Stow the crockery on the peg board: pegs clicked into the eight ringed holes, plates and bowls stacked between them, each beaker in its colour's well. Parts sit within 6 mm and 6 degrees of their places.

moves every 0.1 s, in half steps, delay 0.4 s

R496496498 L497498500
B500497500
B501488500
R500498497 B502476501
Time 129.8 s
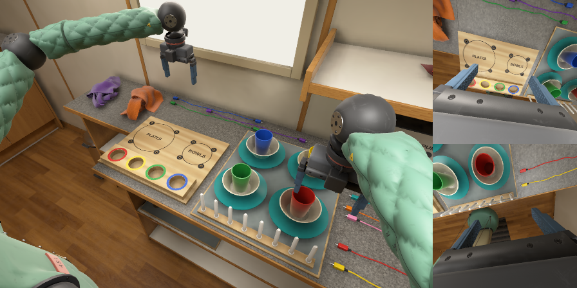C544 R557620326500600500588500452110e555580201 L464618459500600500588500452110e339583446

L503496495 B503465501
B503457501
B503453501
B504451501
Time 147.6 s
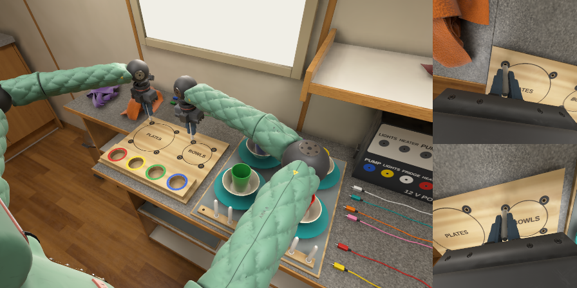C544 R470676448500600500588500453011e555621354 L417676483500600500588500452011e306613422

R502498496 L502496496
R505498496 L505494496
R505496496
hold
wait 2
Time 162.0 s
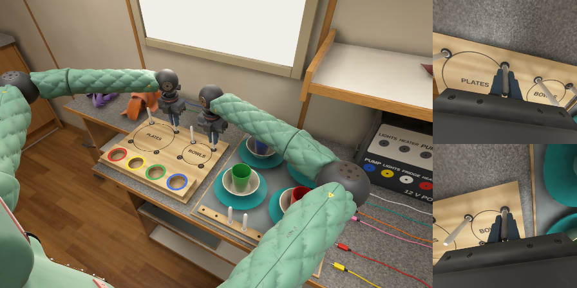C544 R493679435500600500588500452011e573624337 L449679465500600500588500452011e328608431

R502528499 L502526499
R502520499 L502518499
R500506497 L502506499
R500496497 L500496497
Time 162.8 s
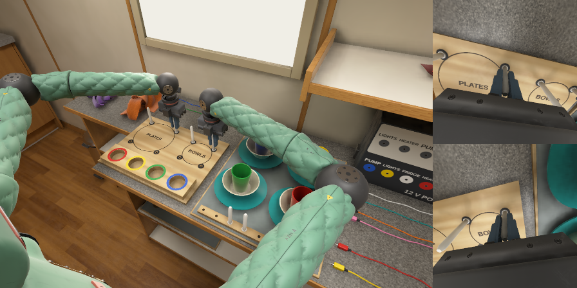C544 R493681436500600500588500452011e573626338 L449681465500600500588500452011e329610431

hold
hold
L500494497
R500498497500500500515 L500496497500500500515
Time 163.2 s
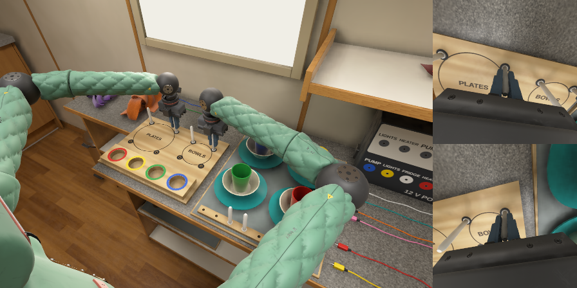C544 R493681436500600500588500452011e573625337 L449681465500600500588500452011e328609431

hold
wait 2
R502496499 L502496499
R502482499 L502482499
R500462497e495480504 L500462497
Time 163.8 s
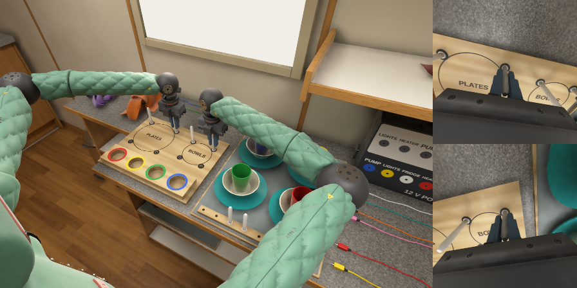C544 R493681435500600500588500452026e573625337 L449681465500600500588500452026e328609431

R500430497e494470505 L500428497
R501408494e492464506 L502406493
R507404484e497462500 L508400481
R516416469 L517416463
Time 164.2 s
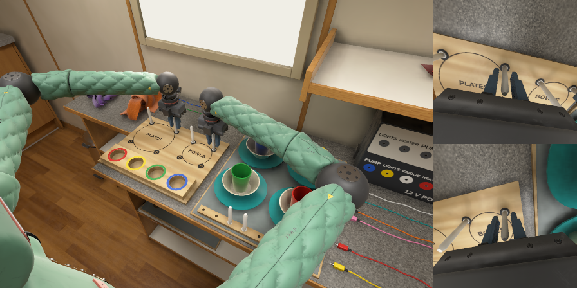C544 R493679436500600499588500452026e573623337 L450679465500600500588500452026e328608431

R531434444 L532434438
R542446422500500500504 L544448415500500500504
R549464406 L550466400e542480507
R550476400 L550478397e548480508
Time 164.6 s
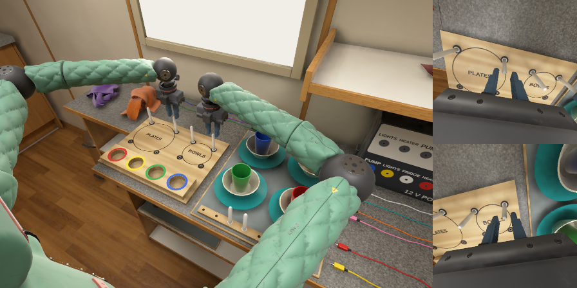C544 R494662434500600500588500452026e575614335 L450662463500600500588500452026e328601430

R550486400 L552486396e553480508
R550492400 L550490397
R552494399 L549494396
R553492400e548508407 L550492397
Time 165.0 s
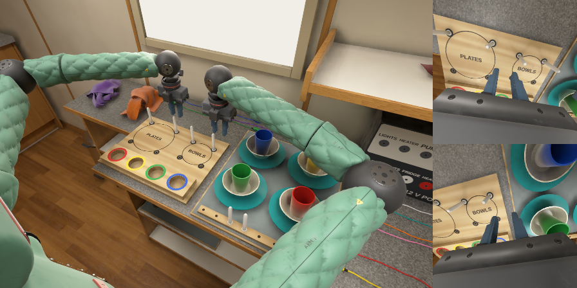C544 R504652415500600500588500452030e586611320 L461652443500600500588500452030e335595430

R552492399e542508406 L552492396
R552490396e540508400 L552490393
R550492400e536514401 L549492396
R551490402e532512397 L549492396
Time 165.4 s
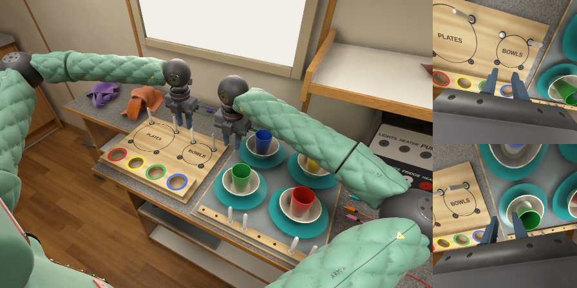C544 R515651395500600500588500452030e597612301 L471651422500600500588500452030e345591431

R550492400e528512392 L549492396
R550492400e523514391 L550492397
R549494401e518518390 L549494398
R550496400e513518383 L548496397
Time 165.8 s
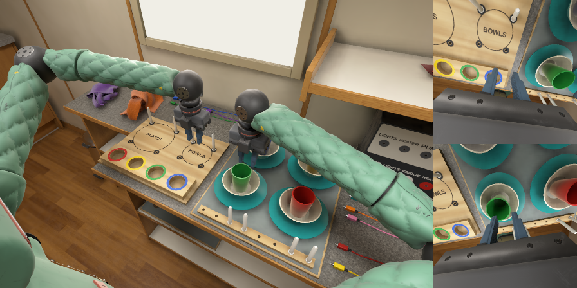C544 R526650374500600500588500452030e605613278 L482650400500600500588500452030e361586432

R547500402e508516383 L546498398
R547502402e501516381 L546502398
R547508402 L547508400
R547516405 L546516401e602494474
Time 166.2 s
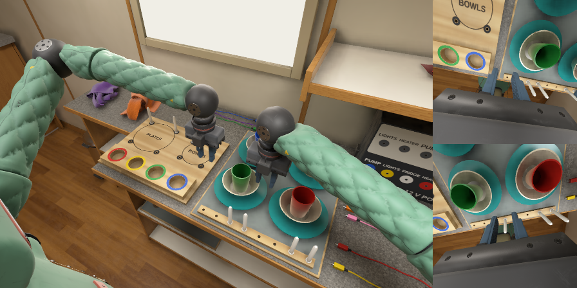C544 R536649355500600500588500452030e609615252 L492649381500600500588500452030e379581430

R538526426 L538526417e588504478
R526534446 L528536439
R508532475 L513534471
R499526493 L501528492
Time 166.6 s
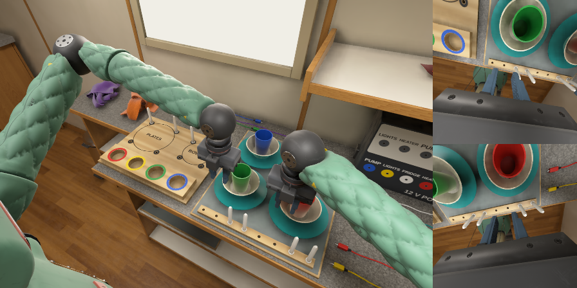C544 R547651333500600500588500452030e608619226 L504651358500600500588500452030e399577425

R496516501 L496518501
R497512500500502500500 L496514501
hold
hold
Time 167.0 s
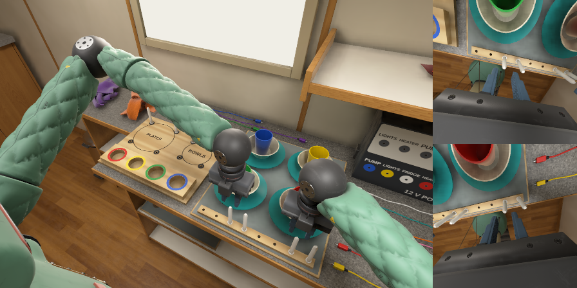C544 R551658326500600500588500453030e607622216 L508658350500600500588500452030e408580423

L499498498
hold
hold
hold
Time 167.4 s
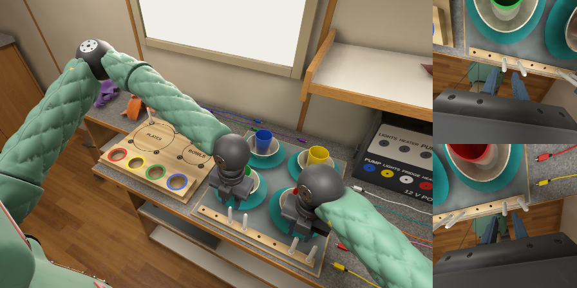C544 R551660326500600500588500452030e607623214 L508660350500600500588500452030e409581424

R496498501 L494496499
R494496502 L493498501
hold
hold
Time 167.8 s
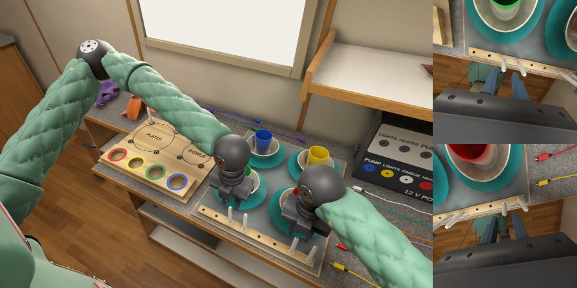C544 R551660326500600500588500452030e607623215 L508660350500600500588500452030e409581424

hold
R499514498 L499512498
R500534497500500500492 L500532500500502500492
R500562497 L500562500e522536505
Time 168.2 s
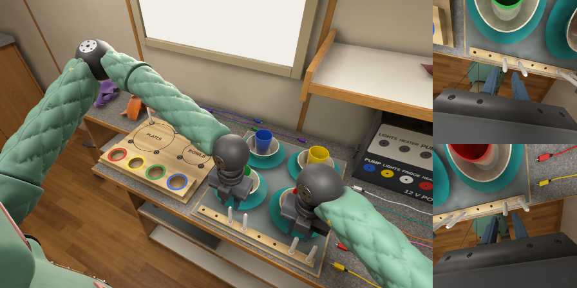C544 R551660326500600500588500452030e607623215 L507660350500600500588500452030e408581424

R499578498 L498576501
R497570500 L497568500
R496546498 L496546498
R497520497 L496520498
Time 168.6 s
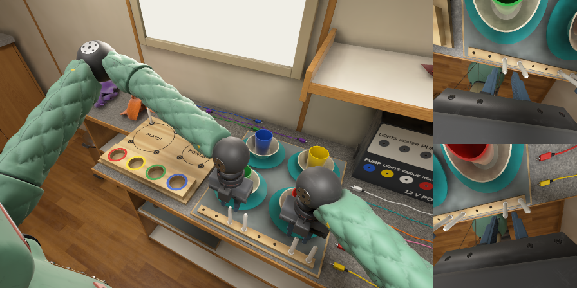C544 R551667326500600500588500452024e607625214 L508667350500600500587500452024e410585425

L497504497
R497496500
R497496500502498499478 L499498498500500500478
hold
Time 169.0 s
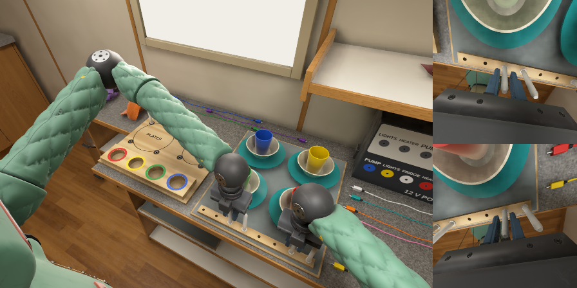C544 R551679326500600500588500452022e606627213 L508678350500600500588500452022e412590426

R497498500500500500500 L497498500
hold
R497494500 L497494500
R497482500 L497482500
